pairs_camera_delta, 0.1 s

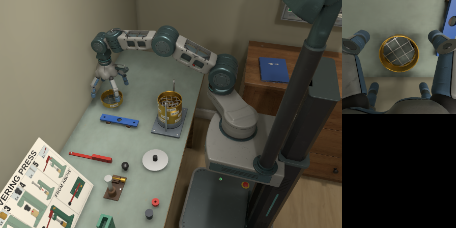R -297 -124 1477, -1 69 73, -85 38 -36, 154, tips 0 -87 157, 87 0 158, 0 87 158, -86 0 157. Base. Camera 1878, 0 -69 -73

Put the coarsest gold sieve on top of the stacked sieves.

position x=+0 y=+10 z=+10 rotation rx=+0.0 ry=+0.0 rz=+0.1 grip=-9 thumb thumb_x=+0 thumb_y=+7 thumb_z=+0 index index_x=-6 index_y=+0 index_z=+0 middle middle_x=+0 middle_y=-5 middle_z=+0 ring ring_x=+6 ring_y=+0 ring_z=+0 | base forward=+0 left=+0 turn_left=+0.0
